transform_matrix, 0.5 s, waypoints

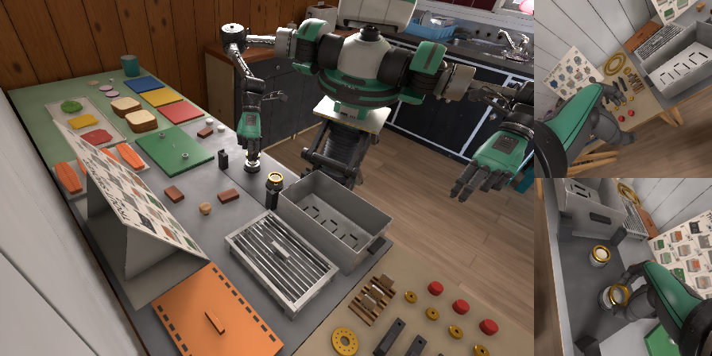R 463 -185 70, 0 0 -100, 86 51 0, 42, tips 15 17 124, 23 74 125, 5 74 125, -10 42 56, -22 42 51. L 476 397 235, 0 1 -100, -97 26 0, 64, tips 15 -7 125, 24 -86 126, 6 -86 125, -10 -40 66, -22 -39 59. Base. Camera 1133 233 638, -67 -36 -65, -52 85 7
right matrix: -0.506 0.862 0.001 0.463 0.862 0.506 0.000 -0.185 0.000 0.001 -1.000 0.070; gripper: 0.042; thumb: 0.015 0.017 0.124; index: 0.023 0.074 0.125; middle: 0.005 0.074 0.125; ring: -0.010 0.042 0.056; little: -0.022 0.042 0.051
left matrix: -0.260 -0.966 0.000 0.476 -0.966 0.260 0.006 0.397 -0.005 0.002 -1.000 0.235; gripper: 0.064; thumb: 0.015 -0.007 0.125; index: 0.024 -0.086 0.126; middle: 0.006 -0.086 0.125; ring: -0.010 -0.040 0.066; little: -0.022 -0.039 0.059
base: 0.000 0.000 0.000

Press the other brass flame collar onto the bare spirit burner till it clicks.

right matrix: -0.506 0.862 0.002 0.464 0.862 0.506 0.001 -0.185 0.000 0.002 -1.000 0.058; gripper: 0.028; thumb: 0.017 0.041 0.119; index: 0.022 0.062 0.123; middle: 0.005 0.062 0.121; little: -0.021 0.041 0.051
left matrix: -0.258 -0.966 -0.001 0.476 -0.966 0.258 0.003 0.397 -0.003 0.002 -1.000 0.235; gripper: 0.065; thumb: 0.015 -0.006 0.124; ring: -0.010 -0.040 0.065; little: -0.021 -0.039 0.059
